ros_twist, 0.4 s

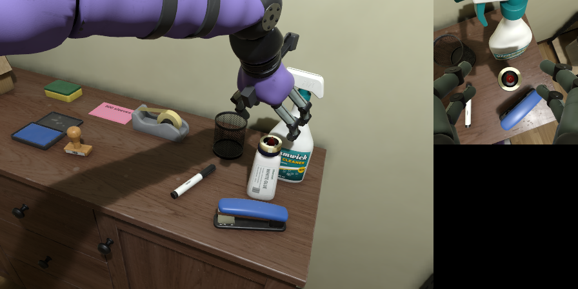R 643 -411 205, 48 -16 -86, -32 -95 0, 85, tips 18 -50 147, 18 51 147, -18 50 147, -18 -50 147. Camera 128 -469 518, 76 24 -61, 35 -93 7

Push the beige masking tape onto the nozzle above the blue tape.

twist: {linear: {x: -0.148, y: 0.104, z: 0.097}, angular: {x: 0.00, y: 0.00, z: 0.00}}
gripper: {position: 0.085}
thumb: {thumb_x: 0.000, thumb_y: 0.000, thumb_z: 0.000}
index: {index_x: 0.000, index_y: 0.000, index_z: 0.000}
middle: {middle_x: 0.000, middle_y: 0.000, middle_z: 0.000}
ring: {ring_x: 0.000, ring_y: 0.000, ring_z: 0.000}
